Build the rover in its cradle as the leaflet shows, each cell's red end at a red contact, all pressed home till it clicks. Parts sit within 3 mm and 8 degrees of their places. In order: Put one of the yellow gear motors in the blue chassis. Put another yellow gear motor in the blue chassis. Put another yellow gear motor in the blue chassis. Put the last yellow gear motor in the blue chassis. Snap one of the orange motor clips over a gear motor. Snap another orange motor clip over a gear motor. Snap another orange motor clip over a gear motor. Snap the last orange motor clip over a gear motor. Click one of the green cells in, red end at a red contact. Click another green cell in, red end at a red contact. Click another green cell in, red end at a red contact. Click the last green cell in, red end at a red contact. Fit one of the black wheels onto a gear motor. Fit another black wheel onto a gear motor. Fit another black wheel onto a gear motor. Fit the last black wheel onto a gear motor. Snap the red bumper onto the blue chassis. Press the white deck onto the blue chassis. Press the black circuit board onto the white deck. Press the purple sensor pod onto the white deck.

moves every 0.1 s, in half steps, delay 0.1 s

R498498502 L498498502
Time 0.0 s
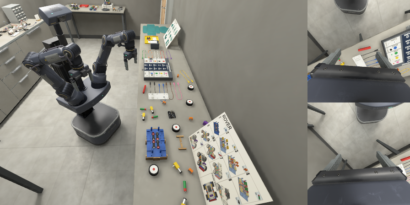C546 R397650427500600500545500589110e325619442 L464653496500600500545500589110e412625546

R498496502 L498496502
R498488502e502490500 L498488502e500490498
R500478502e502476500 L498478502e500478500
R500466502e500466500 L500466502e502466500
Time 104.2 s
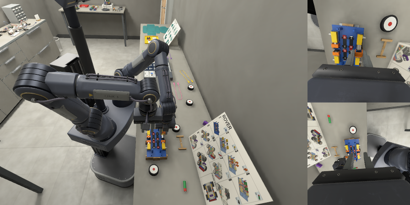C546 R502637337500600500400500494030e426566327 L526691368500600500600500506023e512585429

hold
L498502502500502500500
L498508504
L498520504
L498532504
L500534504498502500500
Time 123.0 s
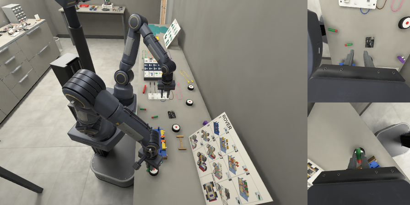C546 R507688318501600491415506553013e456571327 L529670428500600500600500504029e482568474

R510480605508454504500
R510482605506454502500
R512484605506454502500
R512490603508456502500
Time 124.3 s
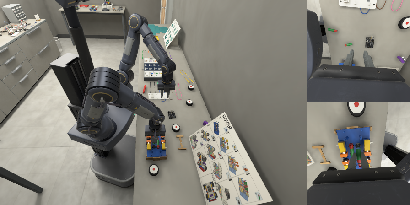C546 R512693356500600500400500494013e467573335 L529670428500600500600500504029e482568474

R500506500508500500500
R500516500512500501500
R500526502516500501500
R498528502
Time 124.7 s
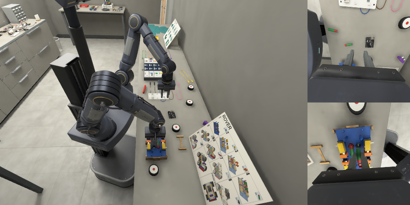C546 R512695356500600507400500494013e468574333 L529670428500600500600500504029e482568474

R498524500
R498518500
R498514500e514506507
R498508496e508502504
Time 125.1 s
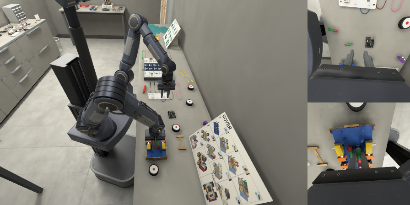C546 R512701356499600510400500494013e472577331 L529670428500600500600500504029e482568474

R498504494e504502500
R498506496e506504502
R498510500496500500500
R500514500490500499500
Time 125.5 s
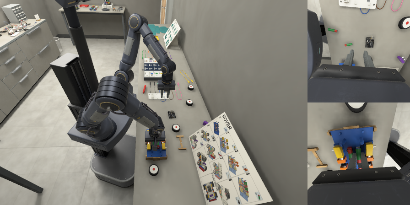C546 R512702355499600510400500494013e474578331 L529670428500600500600500504029e482568474

R500518500484500499500
R500522502486500497500 L498500500
R498522502492500498500
hold
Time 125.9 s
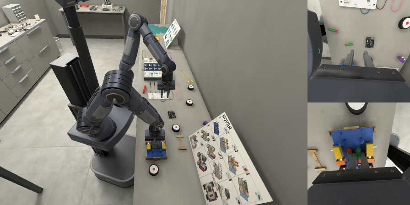C546 R512704355500600501400500494013e476577339 L529670428500600500600500504029e482568474

hold
hold
R498512502
R498502500
R498488500
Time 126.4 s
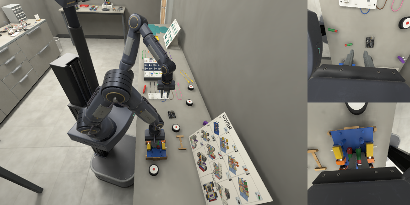C546 R512704355501600500400501494013e476577340 L529670428500600500600500504029e482569474

R498474500
R498466500
R498472500
R498482500
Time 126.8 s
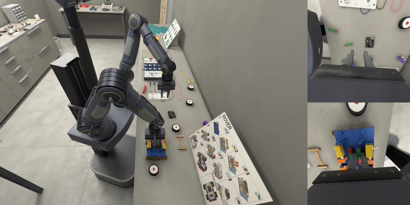C546 R512699355500600500400500494013e473576338 L529670428500600500600500504029e482569474

hold
hold
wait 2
R498504500
R498512502
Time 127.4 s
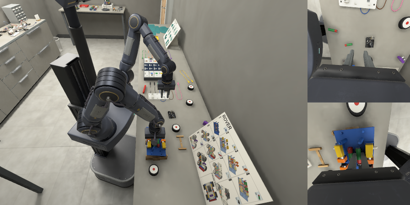C546 R512698355500600500400500494013e471575338 L529670428500600500600500504029e482568474

R498514502
R500514502
R498512500
R498510500
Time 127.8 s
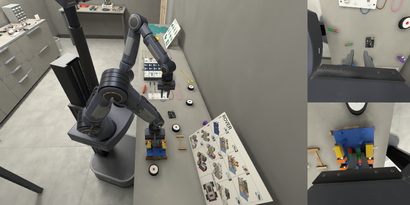C546 R512702356500600500400500494013e474576339 L529670428500600500600500504029e482568474

R498510500
R498510500
hold
hold
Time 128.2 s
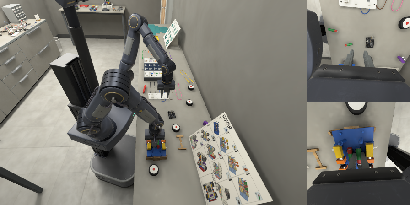C546 R512702356501600500400501494013e475577339 L529670428500600500600500504029e482568474

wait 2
R498506500
R498502500
R498498500
R500496500
hold
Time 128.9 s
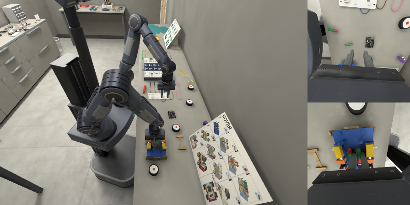C546 R512702356500600500400500494013e475577339 L529670428500600500600500504029e482569474

R500496500
R500498500
R500500500
R500502500
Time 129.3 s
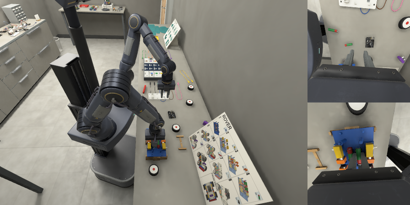C546 R513702356500600500400500494013e475577339 L529670428500600500600500504029e482568474

R500504500
R498506500
R498506500
hold
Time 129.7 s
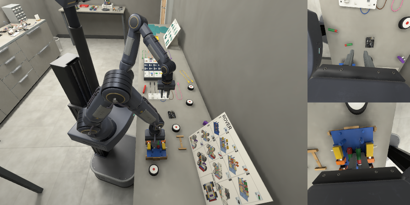C546 R512704356500600500400500495013e476577339 L529670428500600500600500504029e482568474

hold
R498498500
R498500500500500500510
R498500500500500500504
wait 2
R498498500
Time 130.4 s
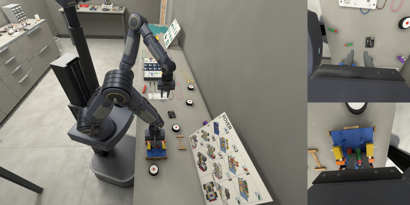C546 R512704356500600500400500495017e476577339 L529670428500600500600500504029e482568474

R498488500
R498474500
R498452500
R502432502500504500504
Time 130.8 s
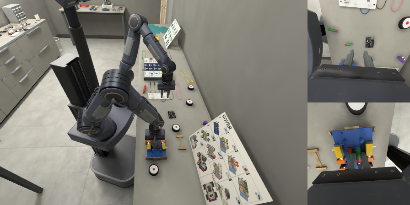C546 R512701356500600500400500495017e474576339 L529670428500600500600500504029e482568474

R519424513500522500500
R541430526500542500509
R564458542500554500500
R579486550500558500504
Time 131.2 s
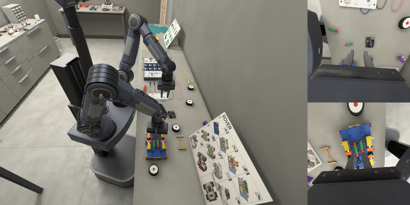C546 R515688357500600500400500506022e466572339 L529670428500600500600500504029e482568474

R587500557500560500500
R585502557500560500504
R583502555500558500500
R585500555500560498500
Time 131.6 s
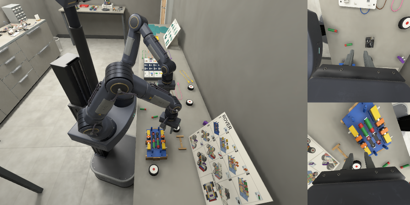C546 R535685370500600500414500552034e477577350 L529670428500600500600500504029e482568474

R587500555500562498500
R585500555500560498500
R585502555500560498500
R585502553500560498500
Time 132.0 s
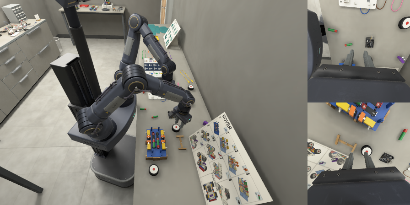C546 R553685382500600499445500584034e489587363 L529670428500600500600500504029e482568474

R585508553502560498500
R581518551502558498500
R556540535500546498500
R531558520500534498500
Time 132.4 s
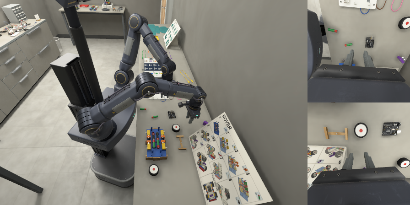C546 R571688393499600500486500599034e500604374 L529670428500600500600500504029e482568474

R514552505500518498500
R504534500
R498514498
hold
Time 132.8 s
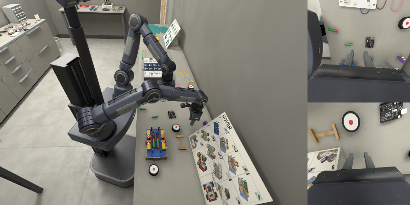C546 R576698396499600499502501600034e504614377 L529670428500600500600500504029e482568474

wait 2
R498498500
hold
B497498502
B490493509
